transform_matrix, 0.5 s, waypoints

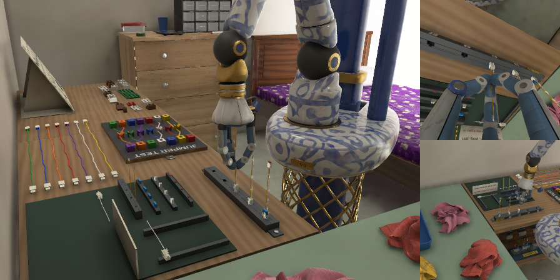R 388 -69 80, 8 11 -99, 61 78 14, 0, tips 0 -5 147, 7 5 146, -6 4 146. Camera 1073 298 430, -79 -50 -36, -54 84 1
matrix: -0.785 0.615 0.080 0.388 0.620 0.776 0.114 -0.069 0.008 0.139 -0.990 0.080; gripper: 0.000; thumb: 0.000 -0.005 0.147; index: 0.007 0.005 0.146; middle: -0.006 0.004 0.146

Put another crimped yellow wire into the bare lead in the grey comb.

matrix: -0.774 0.631 0.053 0.389 0.633 0.773 0.047 -0.064 -0.011 0.070 -0.997 0.076; thumb: 0.000 -0.003 0.146; index: 0.002 0.002 0.144; middle: -0.001 0.002 0.144
